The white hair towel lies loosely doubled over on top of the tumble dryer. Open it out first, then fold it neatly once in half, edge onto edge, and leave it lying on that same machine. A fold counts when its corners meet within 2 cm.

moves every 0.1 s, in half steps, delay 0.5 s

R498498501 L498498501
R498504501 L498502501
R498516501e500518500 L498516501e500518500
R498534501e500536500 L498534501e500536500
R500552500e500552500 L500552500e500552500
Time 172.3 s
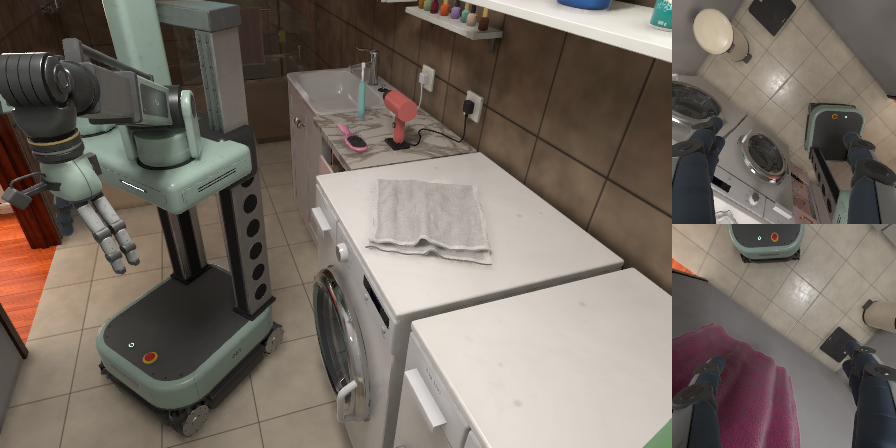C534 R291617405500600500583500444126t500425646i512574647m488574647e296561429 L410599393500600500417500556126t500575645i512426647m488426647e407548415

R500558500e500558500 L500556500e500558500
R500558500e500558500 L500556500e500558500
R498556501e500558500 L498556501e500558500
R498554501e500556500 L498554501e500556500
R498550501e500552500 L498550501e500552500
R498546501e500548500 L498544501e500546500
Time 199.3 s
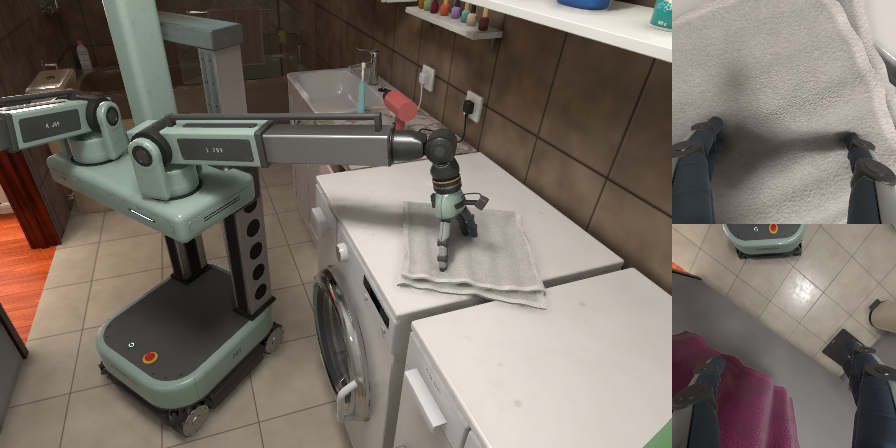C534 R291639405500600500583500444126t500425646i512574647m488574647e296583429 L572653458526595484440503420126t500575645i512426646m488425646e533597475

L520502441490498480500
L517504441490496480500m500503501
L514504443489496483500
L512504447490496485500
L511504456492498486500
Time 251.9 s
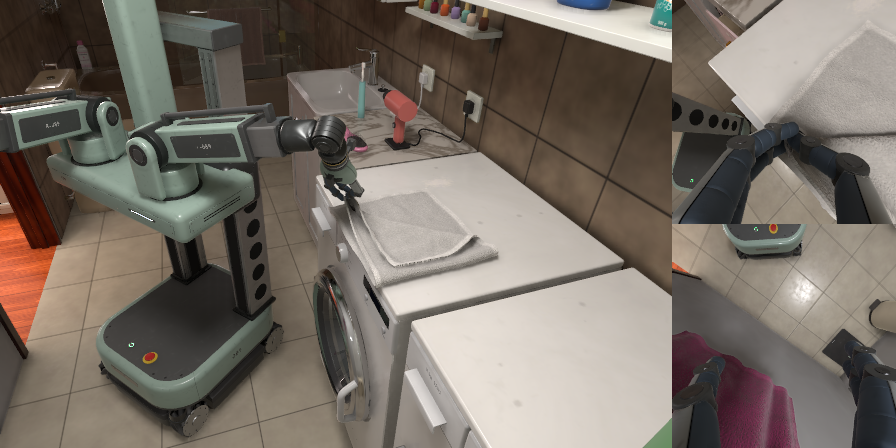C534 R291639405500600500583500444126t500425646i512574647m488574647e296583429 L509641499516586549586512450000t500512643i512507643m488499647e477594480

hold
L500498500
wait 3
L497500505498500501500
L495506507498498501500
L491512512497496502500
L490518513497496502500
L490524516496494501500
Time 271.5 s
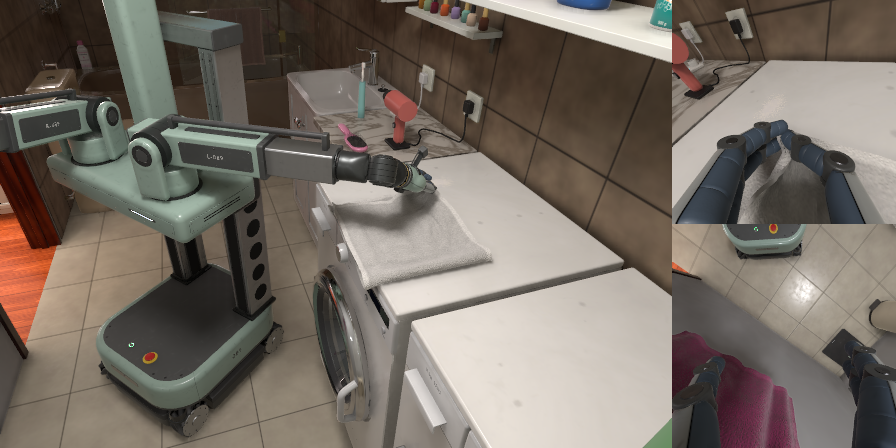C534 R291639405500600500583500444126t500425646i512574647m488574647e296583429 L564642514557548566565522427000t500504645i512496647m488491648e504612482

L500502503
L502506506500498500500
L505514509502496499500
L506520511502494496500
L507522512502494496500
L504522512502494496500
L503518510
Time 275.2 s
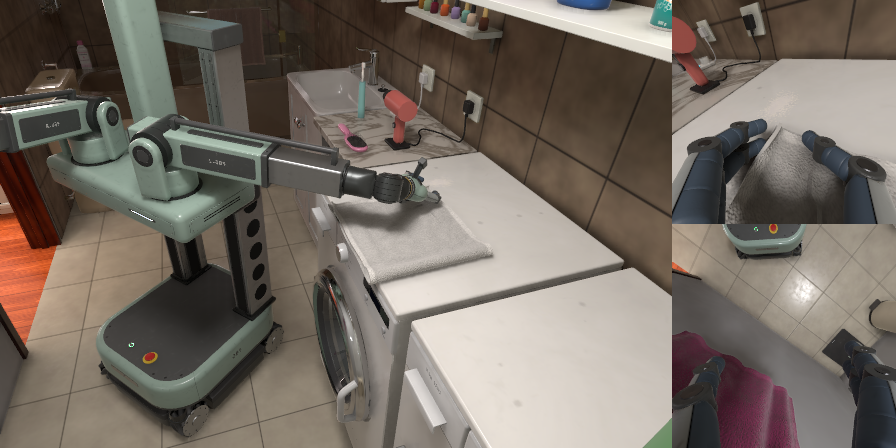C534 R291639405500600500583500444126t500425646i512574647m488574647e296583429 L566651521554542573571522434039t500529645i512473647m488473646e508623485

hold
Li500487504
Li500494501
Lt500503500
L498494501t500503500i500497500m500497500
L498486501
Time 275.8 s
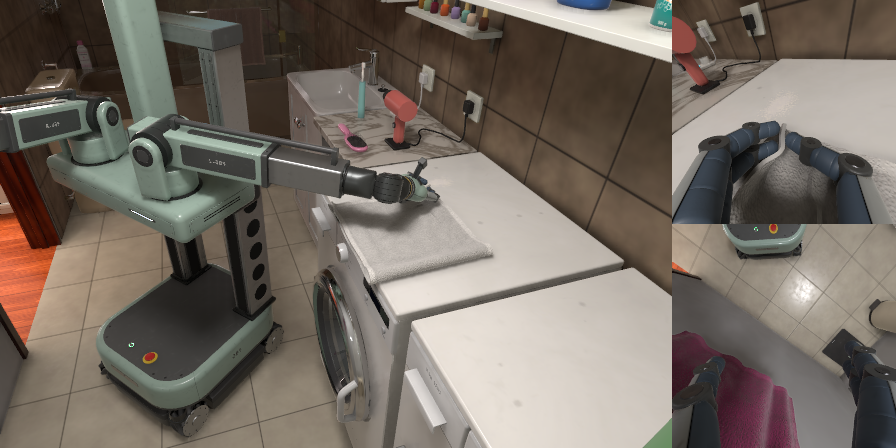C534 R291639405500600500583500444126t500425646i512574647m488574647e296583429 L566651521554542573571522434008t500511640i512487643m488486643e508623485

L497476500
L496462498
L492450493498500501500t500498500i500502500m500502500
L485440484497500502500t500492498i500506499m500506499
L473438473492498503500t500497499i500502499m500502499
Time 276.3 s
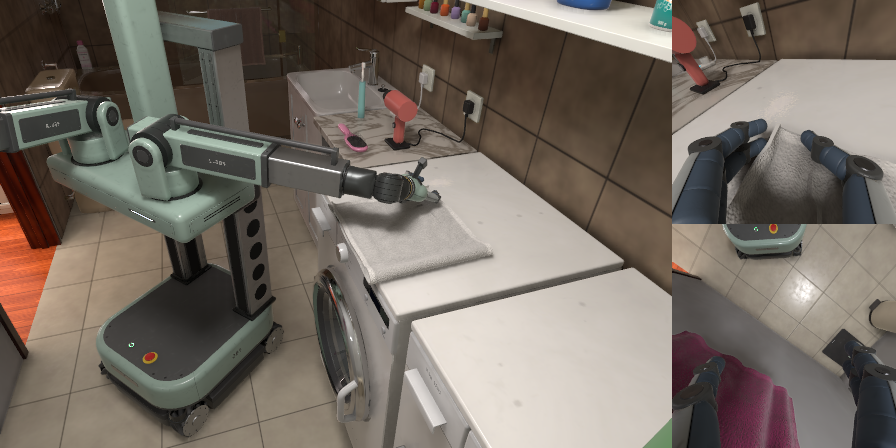C534 R291639405500600500583500444126t500425646i512574647m488574647e296583429 L566650521554542573571522434037t500528646i512473647m488474647e508623485

L460440458488496507500t500499500i500501500m500501500
L447444445485494510500t500503501
L435450434480492510500t500502501
L426454425479492512500
L421456422477492513500
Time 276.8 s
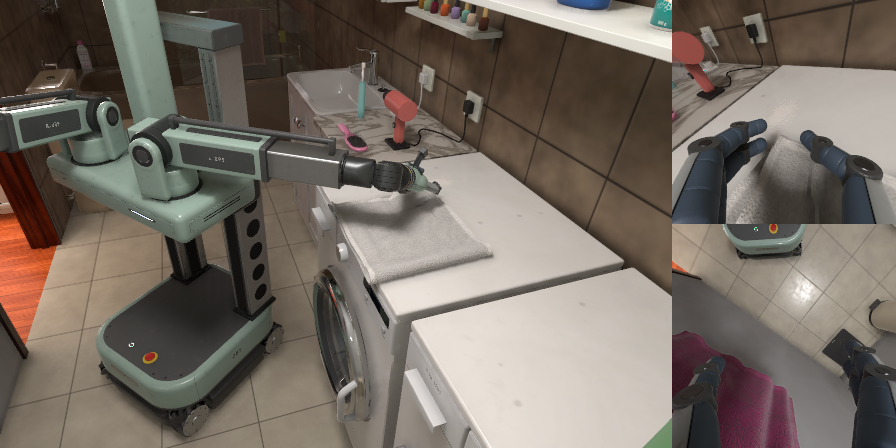C534 R291639405500600500583500444126t500425646i512574647m488574647e296583429 L564642520554544572571522433033t500525645i512475647m488475646e508616484

L420456420477492513500
L420458420477490513500
L420458420475490514500
L421458422475490514500
L425460427477492513500
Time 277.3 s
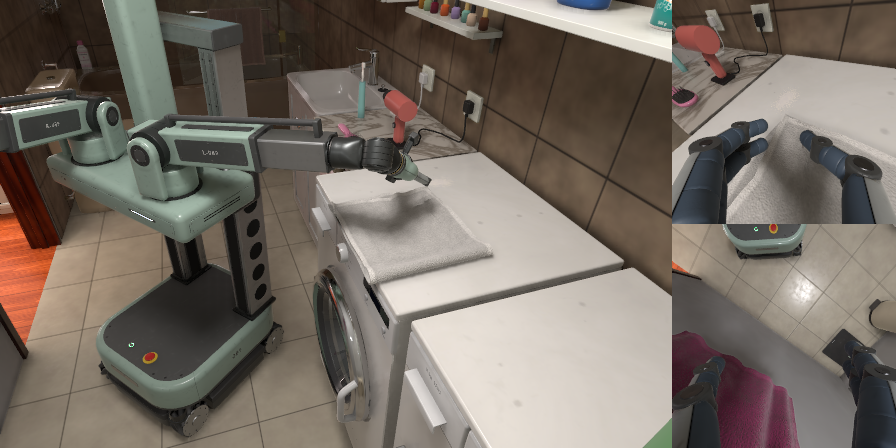C534 R291639405500600500583500444126t500425646i512574647m488574647e296583429 L552631507547556568573519434035t500526646i512475647m488475647e501602476

L431464432480492510500
L440468440483494511500
L454474455486496508500
L467480467489496506500
hold
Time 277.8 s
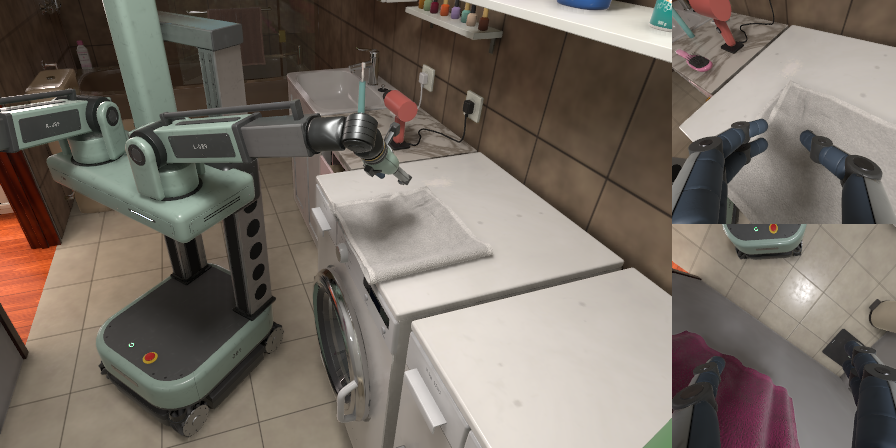C534 R291639405500600500583500444126t500425646i512574647m488574647e296583429 L535623490537571559575514436035t500526646i512475647m488475647e492587466

hold
hold
L497498500
hold
Lt500502500i500498500m500498500
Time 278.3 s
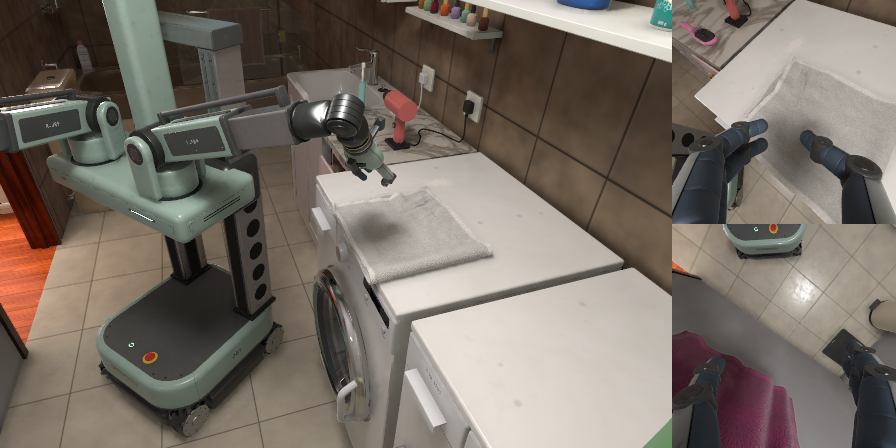C534 R291639405500600500583500444126t500425646i512574647m488574647e296583429 L524618479530579552577512437035t500526646i512475647m488475647e486578460

L501500502500502500500t500514500i500486500m500486500
L505504503500504500500t500526500i500474500m500474500
L514512505500508500500t500536500i500465500m500465500
L521518507499510498500t500531500i500471500m500471500
L527524509499514498500t500520499i500479499m500479499
L533528513499516498500t500510499
L535532513500518497500
L538534513499518496500
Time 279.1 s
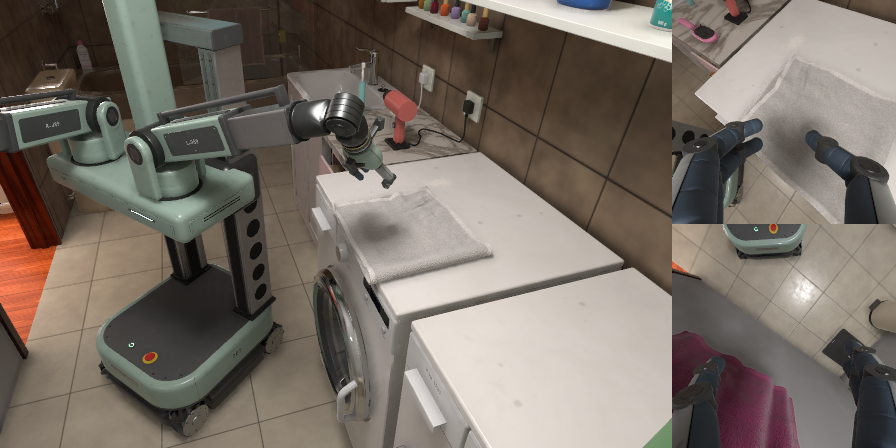C534 R291639405500600500583500444126t500425646i512574647m488574647e296583429 L525619478530580552576512437067t500543646i512459647m488459647e486578460

L539536510499520496500
L540536512498520497500
L540534512498520497500
L538534513498520497500
L538536513498520497500
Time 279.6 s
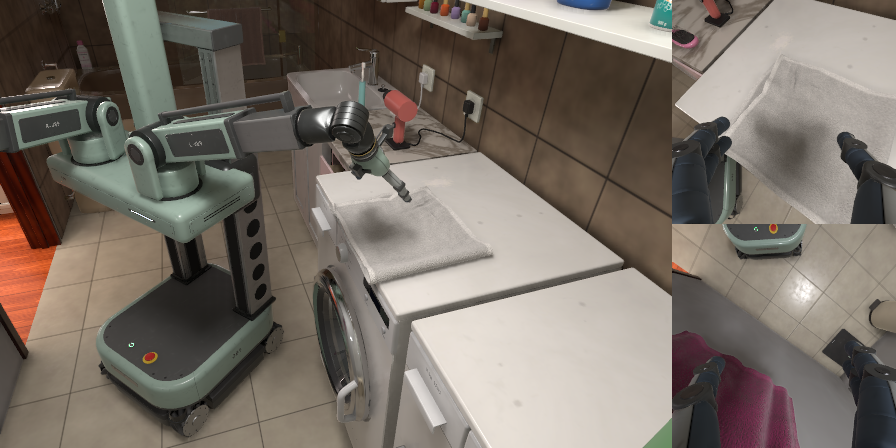C534 R291639405500600500583500444126t500425646i512574647m488574647e296583429 L531624480536580548570511430119t500569646i512433647m488433647e488582463

L538536513499520496500
L538536513499518496500
L537534512500518497500
L537534512499518498500
L537534512499518498500
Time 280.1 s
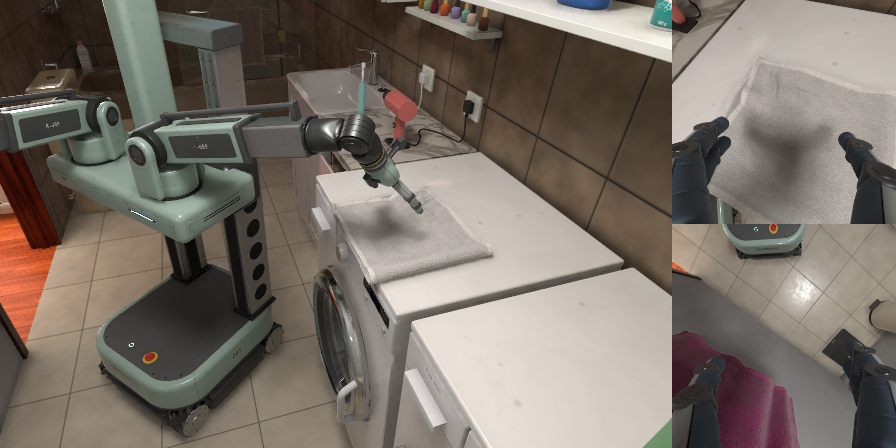C534 R291639405500600500583500444126t500425646i512574647m488574647e296583429 L540632482544580542560509420120t500570646i512432647m488433647e491589469

L533532510498516497500
L527532509498514497500
L519528508499510498500
L511526504499508498500
L504526502
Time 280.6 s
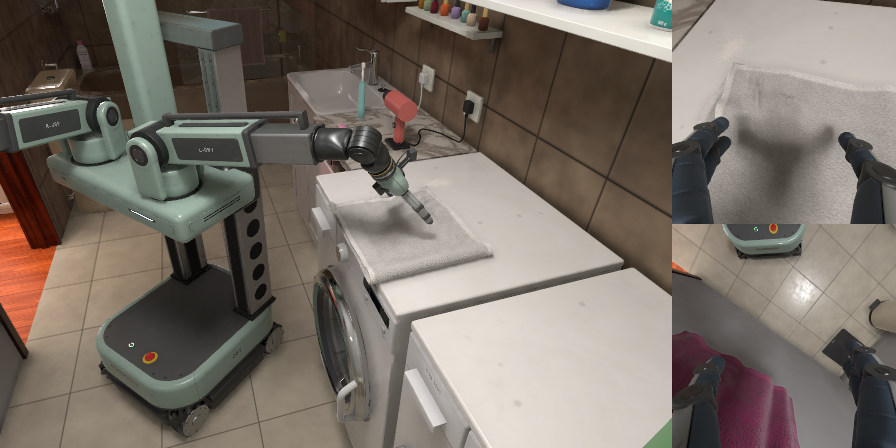C534 R291639405500600500583500444126t500425646i512574647m488574647e296583429 L548640485551579535548508413120t500570646i512432647m488433647e495596474

L501524502
L501520502
L498518501
L498514501
L497510500
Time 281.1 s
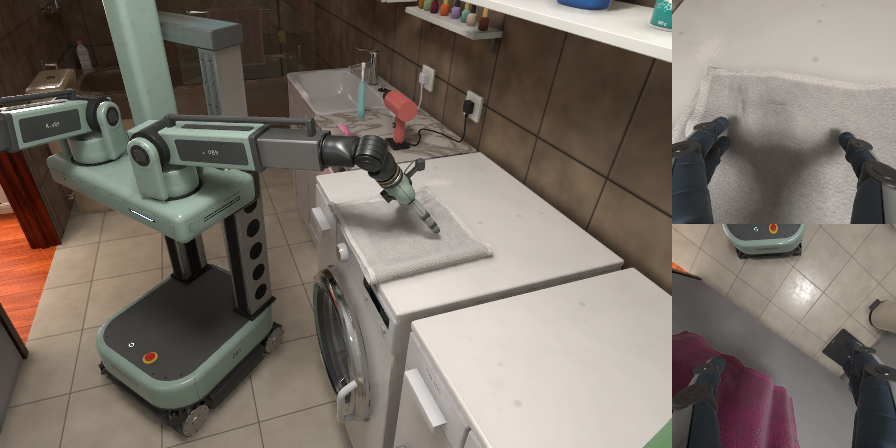C534 R291639405500600500583500444126t500425646i512574647m488574647e296583429 L554648486555579529539506408120t500570646i512432647m488433647e498603479

L497506500t500499500
hold
hold
L504502499501500502500
L510502497
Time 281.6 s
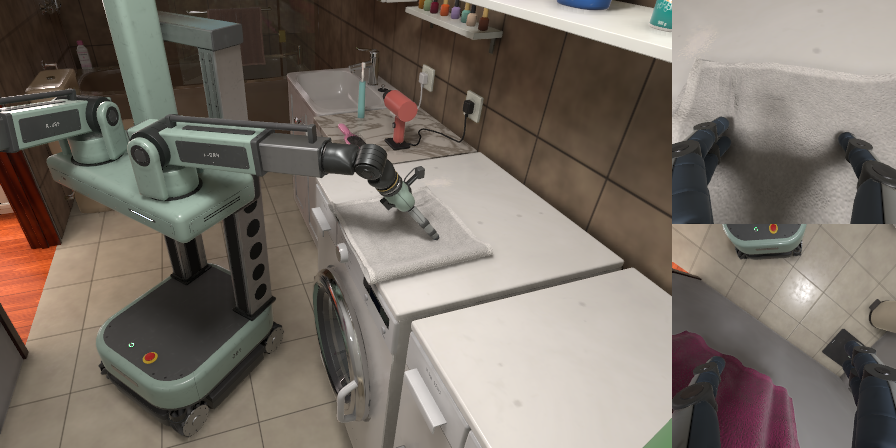C534 R291639405500600500583500444126t500425646i512574647m488574647e296583429 L555652487555578528539506408120t500570646i512432647m488433647e498606479

L521502494
L532502493
L543502490m500501501
L547502489
L550502486m500502501
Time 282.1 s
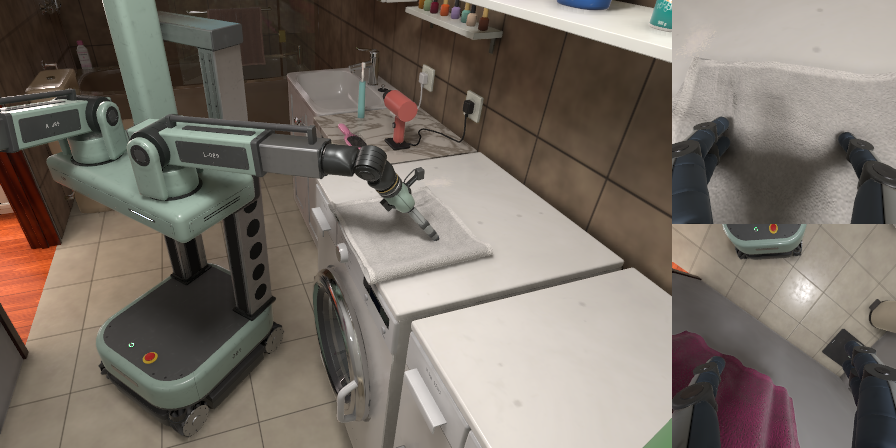C534 R291639405500600500583500444126t500425646i512574647m488574647e296583429 L555653486555578528539505408121t500569645i512432647m488432646e498607479

L550502486
L547504486m500503501
L543504490
L534502491m500504501
L525502493
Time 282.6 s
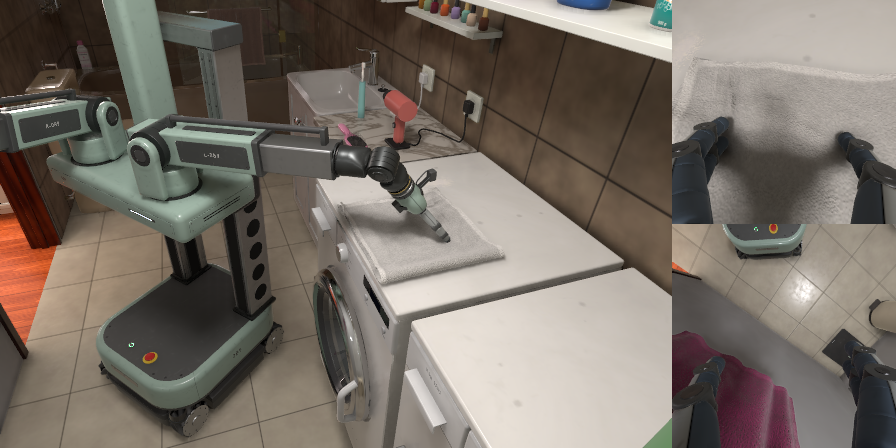C534 R291639405500600500583500444126t500425646i512574647m488574647e296583429 L562653484555578528539505408121t500569645i512432647m488430646e504606477

hold
hold
Lm500503501
Lt500500501
hold
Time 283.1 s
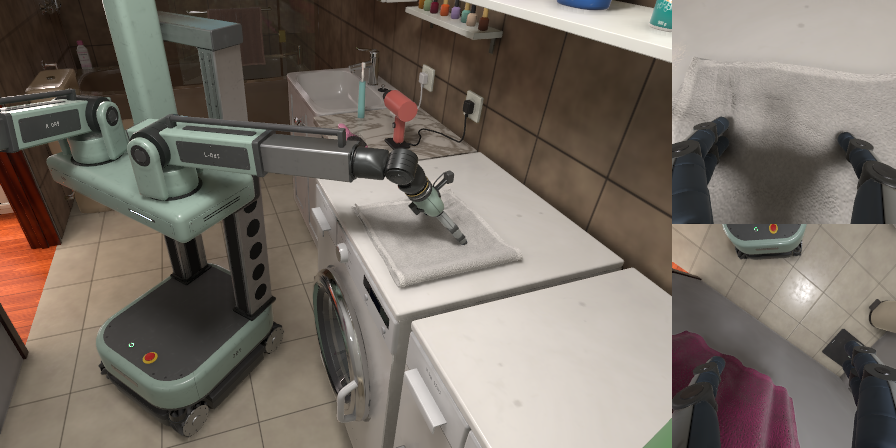C534 R291639405500600500583500444126t500425646i512574647m488574647e296583429 L571653482555579528539505408120t500569645i512432647m488431646e513606474

Lm500503501
L500500500
L500492500m500503501
L500480500
L497464502m500503501
L489450506500496500500t500500499m500501500
L478442514500492500500m500499499
L463442524501484502500m500498499
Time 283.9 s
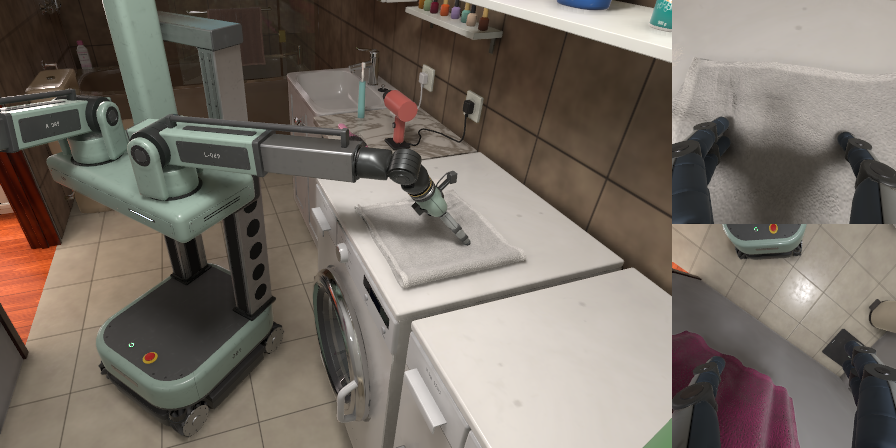C534 R291639405500600500583500444126t500425646i512574647m488574647e296583429 L572653482555578528539505408120t500569646i512432647m488432647e515606474

L449444535500478503500
L433448545500472503500
L423452555500468503500m500499500
L417456560501466504500
L416458561499466506500
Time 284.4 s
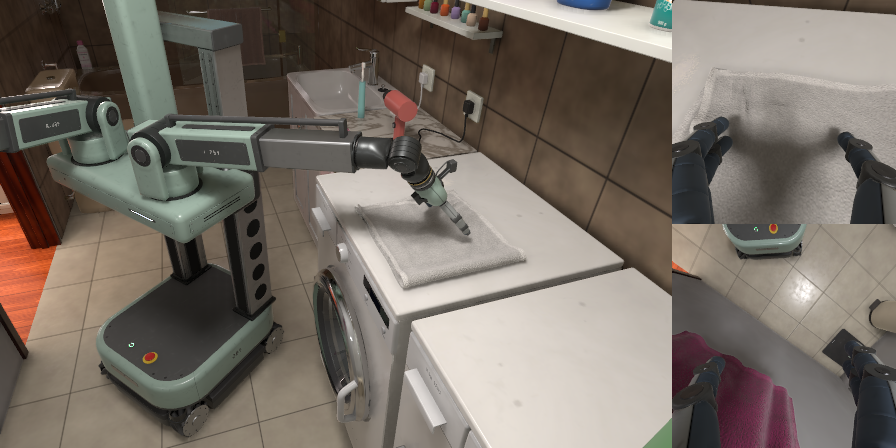C534 R291639405500600500583500444126t500425646i512574647m488574647e296583429 L570645483554579530541506409119t500569645i512432647m488434647e514600474

L419462556499466506500
L425464551499468506500
L438470544501474504500
L452476535500480503500
L467484523501486502500
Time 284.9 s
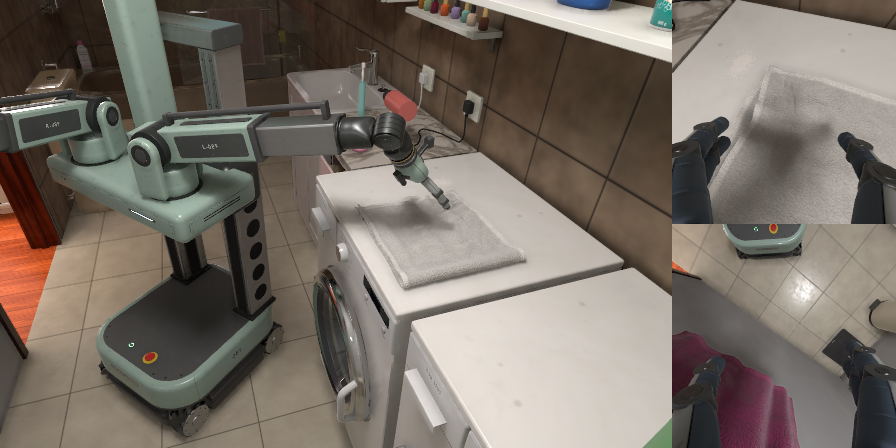C534 R291639405500600500583500444126t500425646i512574647m488574647e296583429 L556635494545580540559507420120t500569645i512432647m488432647e506591478

hold
hold
hold
hold
L492492493t500506500i500494500m500494500
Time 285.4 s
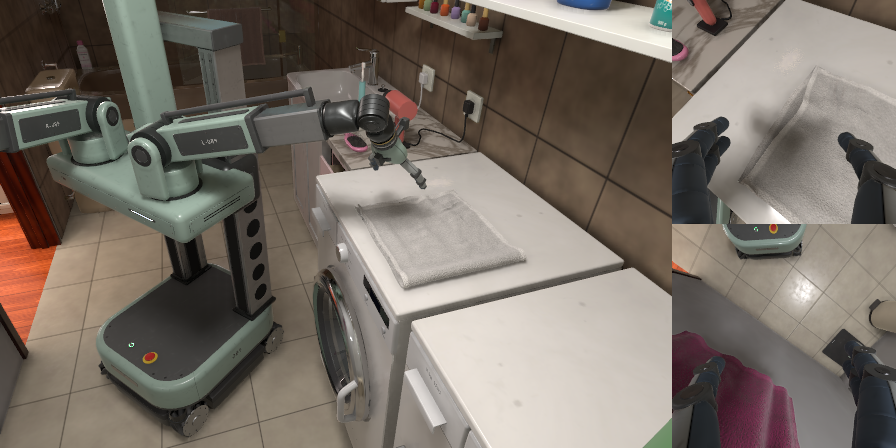C534 R291639405500600500583500444126t500425646i512574647m488574647e296583429 L542629504534581547574508433120t500569645i512432647m488432647e499585483

L483484485498500501500
L472472471i500495500
L462462458496502501500
L455454446
L449446438496502501500
L443442433497502502500
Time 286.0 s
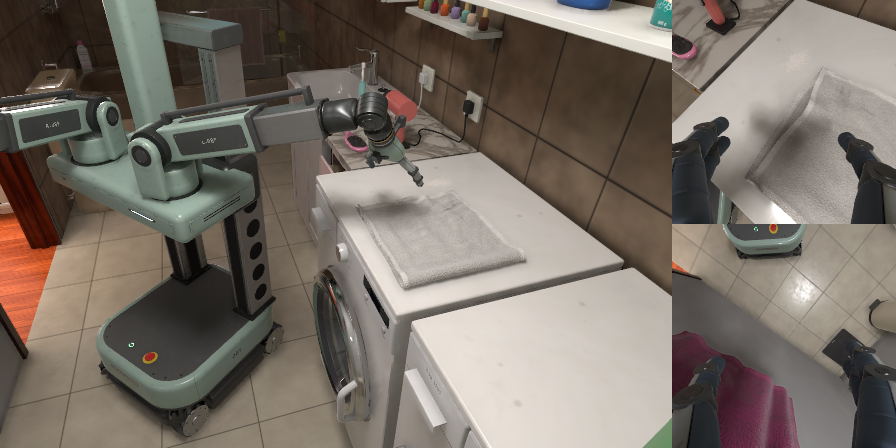C534 R291639405500600500583500444126t500425646i512574647m488574647e296583429 L541628504533581548575509435122t500570645i512431647m488431647e498585483

L443442433497502502500
L446446438497502502500
L452452446496502501500
L463460456
L473472468
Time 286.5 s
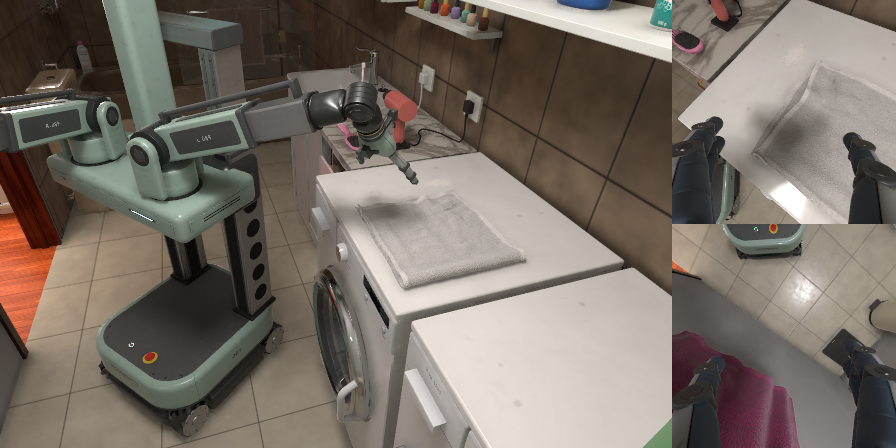C534 R291639405500600500583500444126t500425646i512574647m488574647e296583429 L533620495533582546574508434126t500575645i512426647m488426646e491578477

L484482482498500501500
hold
hold
hold
hold
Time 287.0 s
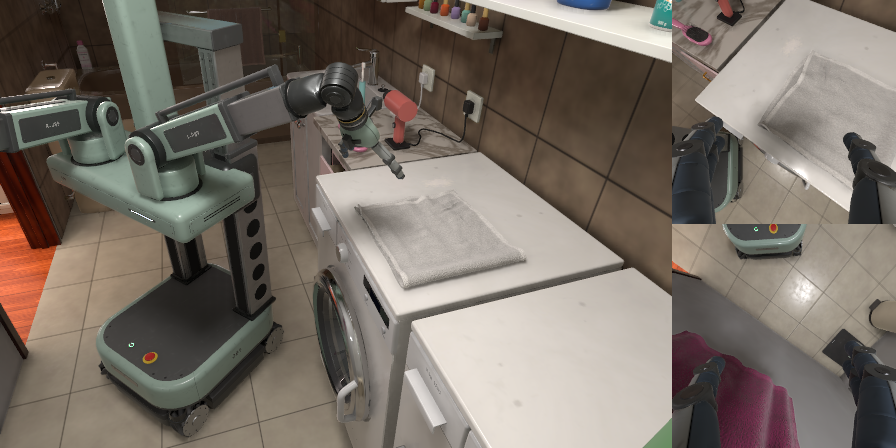C534 R291639405500600500583500444126t500425646i512574647m488574647e296583429 L523610482533584544573507432126t500575645i512426647m488426646e483569468

hold
hold
hold
hold
hold
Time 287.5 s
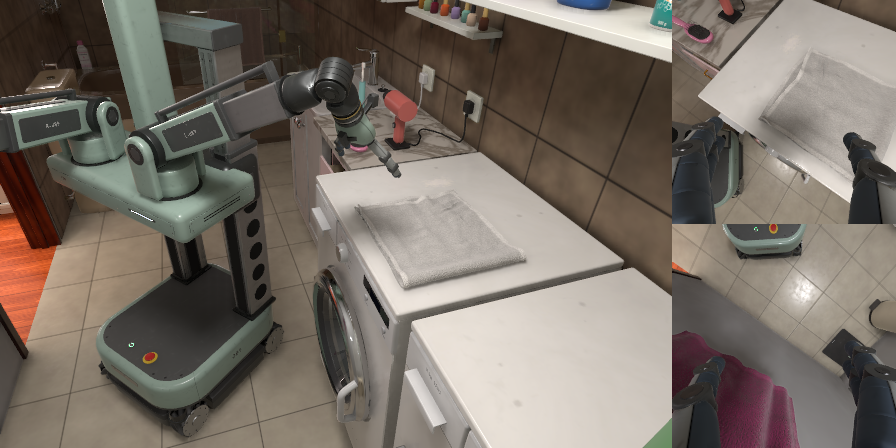C534 R291639405500600500583500444126t500425646i512574647m488574647e296583429 L521608480532584543573507432126t500575645i512426647m488426646e482567466

hold
hold
hold
hold
hold
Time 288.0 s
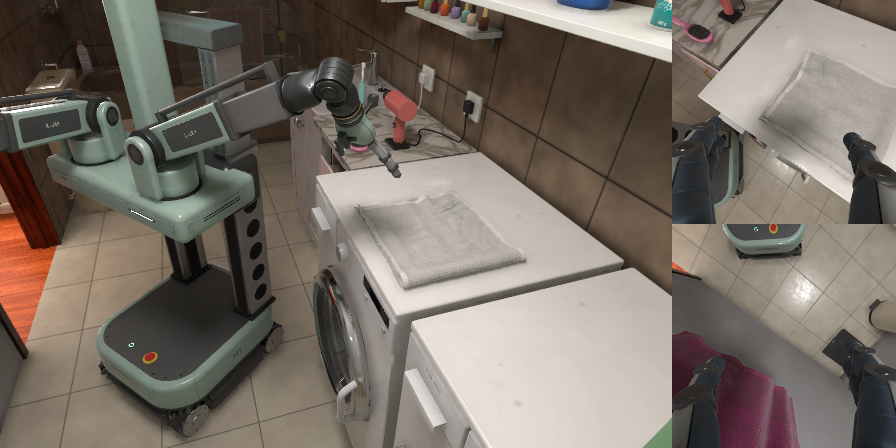C534 R291639405500600500583500444126t500425646i512574647m488574647e296583429 L521608480532584543573507432126t500575645i512426647m488426646e482567466

done
